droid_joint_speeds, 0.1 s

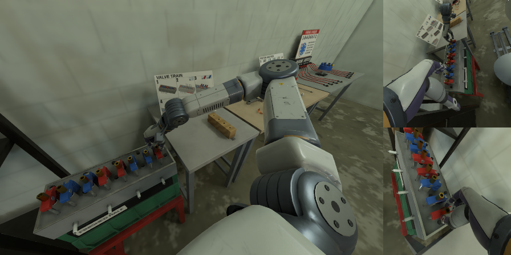R joints 116 57 -124 123 72 -42 40, 497 -174 120, 0 -1 -100, 83 56 -1, 12, tips 15 28 124, 16 66 125, 6 44 72, -10 40 63, -22 40 57. L joints 65 64 -20 112 113 -102 -17, 409 284 320, 1 0 -100, -34 94 -1, 96, tips 15 12 123, 21 -106 124, 4 -106 125, -13 -107 122, -28 -104 102. Torso joints 629. Base. Head -40 40. Camera 115 -55 550, 59 -49 -65, -64 -77 0

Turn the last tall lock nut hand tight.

[-0.33, 0.08, 0.37, -0.41, 1.50, 0.02, -2.49, 0.88, 0.000, 0.000, 0.000, 0.000, 0.000, 0.000, 0.002, -0.003, 0.016, 0.000, 0.001, 0.013, 0.000, 0.000, 0.000, 0.00, 0.00, 0.00, -0.01, 0.00, 0.00, 0.00, 0.00, 0.000, 0.000, 0.000, 0.000, 0.000, 0.000, 0.000, 0.000, 0.000, 0.000, 0.000, 0.000, 0.000, 0.000, 0.000, -0.001, 0.000, 0.000, 0.00, 0.00, 0.00]
